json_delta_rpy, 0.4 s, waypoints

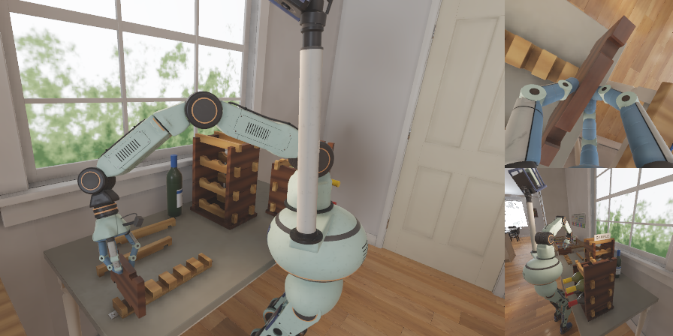R 357 446 139, -41 11 -91, 25 97 0, 12, tips 0 -23 147, 2 7 145, -9 6 143. Base. Camera -223 899 663, 40 -87 -30, -90 -44 7

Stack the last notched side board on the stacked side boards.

{"arm": {"position": {"x": -27.7, "y": -80.2, "z": 70.0}, "rotation": {"roll": -0.6, "pitch": 0.3, "yaw": 0.0}, "grip": 0.00, "thumb": {"thumb_x": 0.0, "thumb_y": 20.9, "thumb_z": -9.6}, "index": {"index_x": -13.0, "index_y": -20.1, "index_z": -14.0}, "middle": {"middle_x": 10.0, "middle_y": -11.1, "middle_z": -8.0}}, "base": {"forward": -0.9, "left": 0.0, "turn_left": 0.0}}
